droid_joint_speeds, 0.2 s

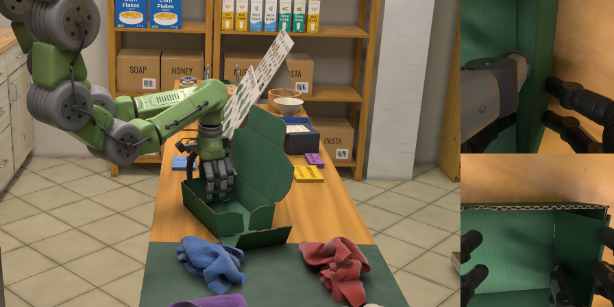R joints -19 -5 43 68 140 130 64, 480 -29 921, 2 12 -99, 0 99 12, 103, tips 18 -57 147, 18 62 146, -18 60 146, -18 -57 146. L joints -12 20 11 67 155 117 64, 547 33 878, 0 -25 -97, 1 97 -25, 23, tips 18 14 145, 18 -26 146, -18 -27 146, -18 12 145. Torso joints 807. Base. Camera -272 -1541 1592, 45 83 -33, 88 -47 3

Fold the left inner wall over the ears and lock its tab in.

[0.00, -0.01, 0.00, 0.01, 0.00, 0.00, 0.00, 0.31, 0.000, 0.000, 0.000, 0.000, -0.005, -0.004, 0.000, -0.009, -0.004, 0.000, 0.000, 0.000, 0.04, -0.03, 0.01, 0.02, -0.01, 0.02, -0.04, 1.00, 0.000, -0.091, -0.067, 0.000, 0.135, -0.081, 0.000, 0.140, -0.076, 0.000, -0.120, -0.108, 0.000, 0.000, 0.000, 0.00]
